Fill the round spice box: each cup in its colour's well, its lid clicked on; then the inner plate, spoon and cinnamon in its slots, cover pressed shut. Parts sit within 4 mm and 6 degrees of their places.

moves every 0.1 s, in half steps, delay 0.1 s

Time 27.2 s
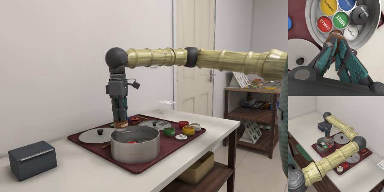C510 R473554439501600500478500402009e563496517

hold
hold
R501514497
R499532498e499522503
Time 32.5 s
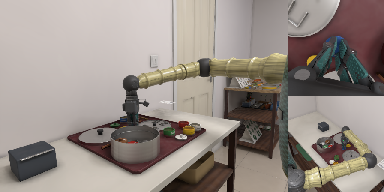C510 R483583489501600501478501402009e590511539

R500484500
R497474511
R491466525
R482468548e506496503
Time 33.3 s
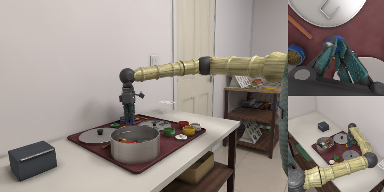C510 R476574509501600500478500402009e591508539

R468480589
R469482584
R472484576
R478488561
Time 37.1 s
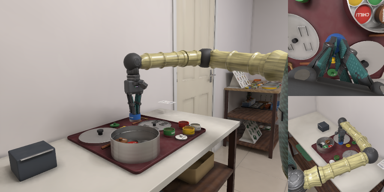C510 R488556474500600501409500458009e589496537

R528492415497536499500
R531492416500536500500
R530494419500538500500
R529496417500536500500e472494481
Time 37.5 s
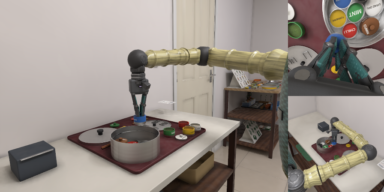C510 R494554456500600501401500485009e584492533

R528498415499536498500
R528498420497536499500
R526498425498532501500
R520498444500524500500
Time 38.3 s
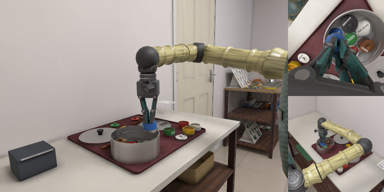C510 R503554432501600500402501522009e575489526

hold
R500498500
R500500500
R499514498
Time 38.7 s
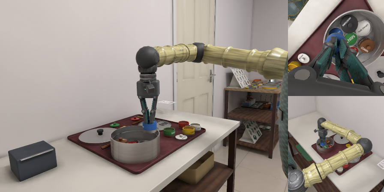C510 R503554432501600501402500522009e575489526

R499532498
R499556498e491534500
R499572498
R500572500
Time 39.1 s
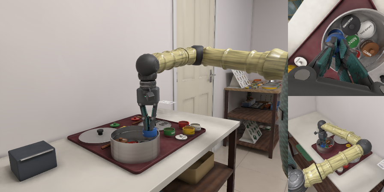C510 R503563432501600501402501522009e574493526

R500556500
R502538499
R502526499
R500514500
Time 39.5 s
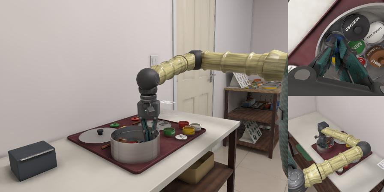C510 R503575432501600501402501522009e573500526

hold
hold
R500504500500500500510
R500504500500500500508
hold
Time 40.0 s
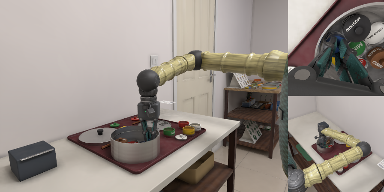C510 R503575432501600501402501522012e573500526

hold
hold
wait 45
R500496500
R500484500
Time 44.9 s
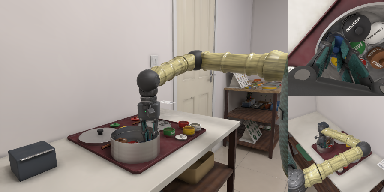C510 R503575432501600500402500522017e573500526

R504462503e505488502
R511440508500498500500
R528444524500482500513
R551464541500458500500
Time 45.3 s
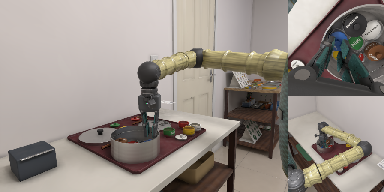C510 R504566433500600501402500519017e575497527

R569490559500442500500
R579506569500434500500e594516559
R584520569501434497500e598524557
R583530567501434497500e599528552
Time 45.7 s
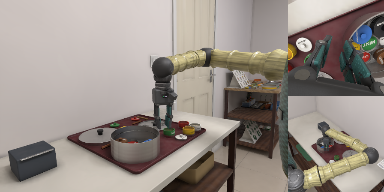C510 R520565446500600500403500476030e591496538

R576534564502436499500e599530547
R573534561502440499500
R557528549501452497500
R539518531501468497500
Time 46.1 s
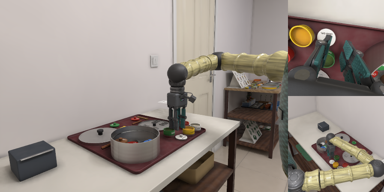C510 R538572461500600500427500432030e617503549

R520510517500482500500
hold
hold
hold
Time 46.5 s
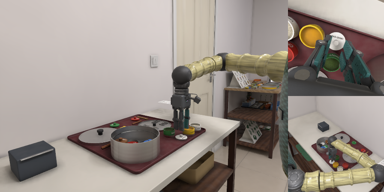C510 R540574463500600500432500426030e621503551

R499510498501500497494
R500522500
R500536500
R502542499
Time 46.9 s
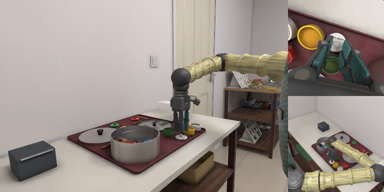C510 R540578463501600500432501426024e620505550

R500534500
R499520498e498514501
Re501510502
hold
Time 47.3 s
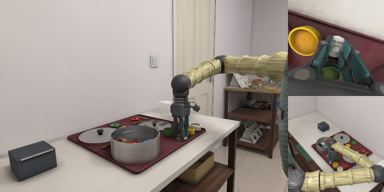C510 R540583463501600501432501426024e620507550

R500500500500500500476
hold
hold
hold
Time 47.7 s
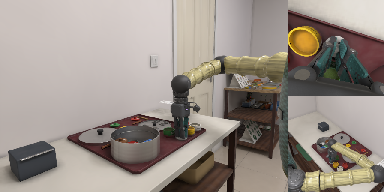C510 R540584463501600500432501426010e620508550

R500496500
R500486500
R500472500
R503452501
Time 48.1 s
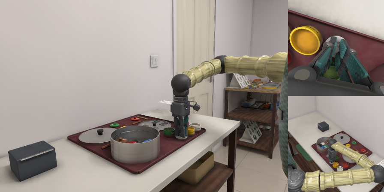C510 R540581464501600500432501426009e620506550

R508436507
R524444524e546482510
R542464541e574496516
R558484560e602504519
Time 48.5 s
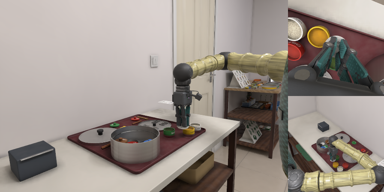C510 R545569469501600500432501426009e630502552

R568494570e619514517
R567500569
R558502560
R543502543
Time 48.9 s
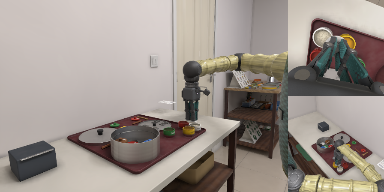C510 R558569482500600500432500426009e650505555

R525500525
R510500511
hold
hold
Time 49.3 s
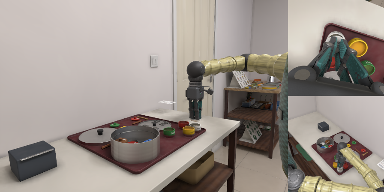C510 R563569487501600500432501426009e661506555

hold
R500514500
R500528500
R497536499
R497536499
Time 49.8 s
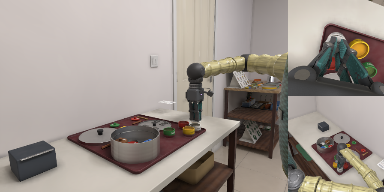C510 R563573487501600500432501426009e660507555

R499534498
R502528499
R500528500
hold
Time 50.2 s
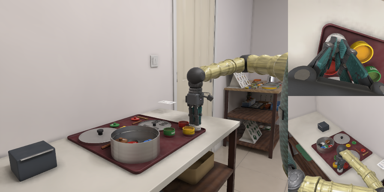C510 R563577487500600501432501426009e660508555

hold
R500516500
R499500498
R499470498
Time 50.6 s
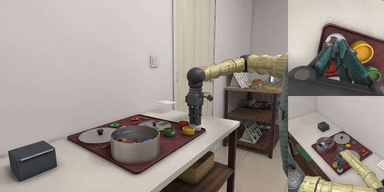C510 R563577487501600501432501426009e660508555

R495440494e498486501
R475432479
R454446463
R428464449
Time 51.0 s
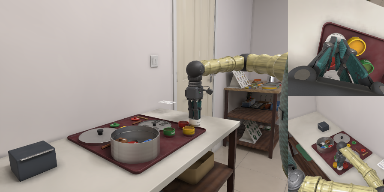C510 R561567485501600500432500426009e657505555

R417478440
R411482434e372482484
R412482431
R413484433
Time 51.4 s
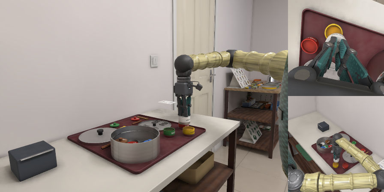C510 R544561473502600501432502426009e632499552

R411484434
R411482434e388486459
R410482432
R411484434
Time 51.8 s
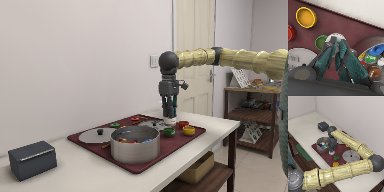C510 R522557457502600501432502426009e600494542

R409484435
R411488434e408492444
R411492434e410498441
R409496435e413500437
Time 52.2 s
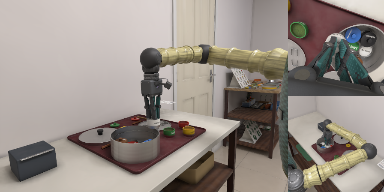C510 R502554442502600501432502426009e578491529

R412498435e419500436
R416502438e426502437
R427502446e438502442
R447502463
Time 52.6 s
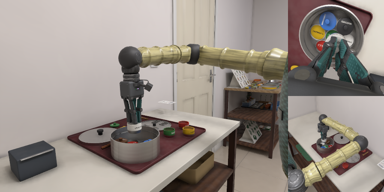C510 R483554428502600501432502426009e562491515

R466500477
R485500492
hold
hold
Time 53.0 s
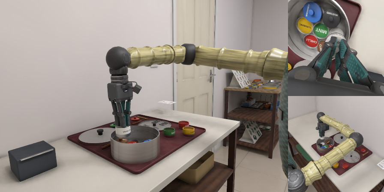C510 R477554424501600501432501426009e558491511

hold
hold
hold
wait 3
R502514499
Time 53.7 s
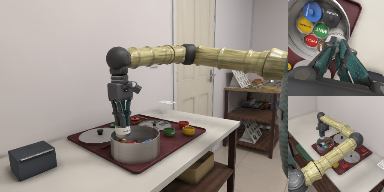C510 R477554424501600501432501426009e558492511

R502532499
R500556500
R500572500
R500570500
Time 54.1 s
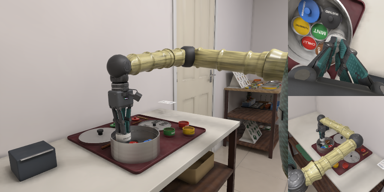C510 R477563424501600501432501426009e558495511

R500556500e496534502
R502540499
R502528499
R500512500
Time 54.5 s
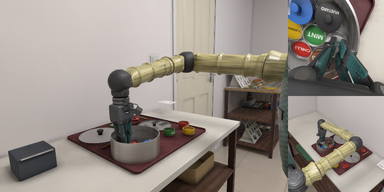C510 R477575424501600500432501426009e557502511

R500504500
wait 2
R500504500500500500510
R500504500500500500508
hold
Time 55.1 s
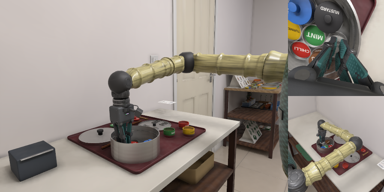C510 R477575424500600501432501426017e557502512

hold
R500498500
R500488500
R499468503
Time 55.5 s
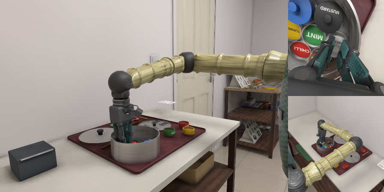C510 R477575424501600500432501426017e557502512

R498448510
R498446530500500500513
R496462556
R492478579e537496537
